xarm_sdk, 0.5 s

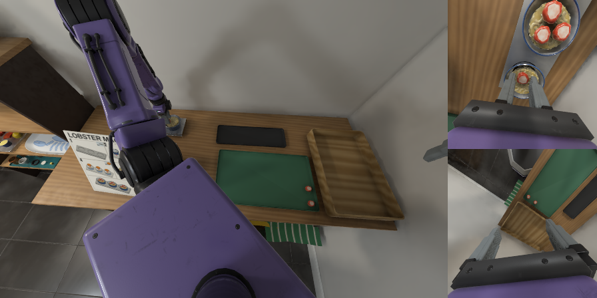R 467 -159 1278, 0 0 -100, 0 100 0, 94. L 222 652 905, 0 -1 -100, 58 81 -1, 30. Base. Head 49 60. Camera 94 51 1518, 33 37 -87, 75 -66 0
right.set_servo_cartesian([467.4, -159.4, 1278.0, -180.0, 0.0, -179.9])
right.set_gripper_position(850)
left.set_servo_cartesian([221.6, 652.1, 905.1, -179.6, 0.1, 144.2])
left.set_gripper_position(272)
base.move(0.0, 0.0, 0.0)
head.move(48.7, 60.1)

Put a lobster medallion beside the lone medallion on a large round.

right.set_servo_cartesian([467.5, -160.3, 1277.8, -180.0, 0.1, -179.9])
left.set_servo_cartesian([260.4, 554.2, 922.4, -179.7, 0.0, 144.3])
left.set_gripper_position(300)
head.move(48.5, 60.1)
